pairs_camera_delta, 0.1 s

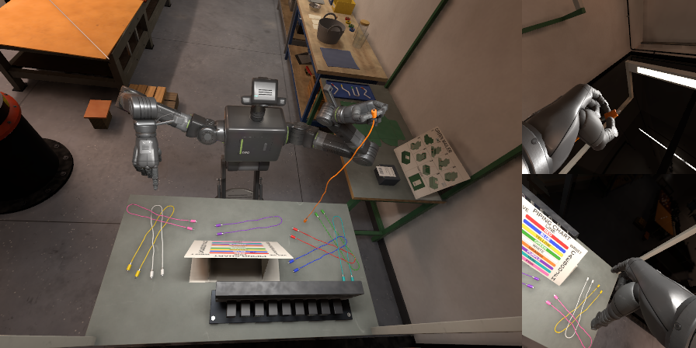R -361 -5 833, -15 56 81, 12 83 -55, 72, tips 15 -12 123, 15 106 124, 6 43 74, -10 40 67, -22 39 60. L 346 -173 720, 0 52 -86, -93 32 20, 2, tips 18 -34 106, 19 -57 108, 6 -46 63, -10 -43 56, -22 -42 51. Base. Camera 2057, 15 -56 -81

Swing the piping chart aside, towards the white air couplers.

R: position x=+0 y=+0 z=+0 grip=-1 thumb thumb_x=+0 thumb_y=+0 thumb_z=+0 index index_x=+0 index_y=+0 index_z=+0 middle middle_x=+0 middle_y=+0 middle_z=+0 ring ring_x=+0 ring_y=+0 ring_z=+0 little little_x=+0 little_y=+0 little_z=+0 | L: position x=+0 y=+0 z=+0 grip=-2 thumb thumb_x=+1 thumb_y=-6 thumb_z=-3 index index_x=+2 index_y=+8 index_z=-5 middle middle_x=+0 middle_y=+0 middle_z=+0 ring ring_x=+0 ring_y=+1 ring_z=+0 little little_x=+0 little_y=+0 little_z=+0 | base forward=+0 left=+0 turn_left=+0.0
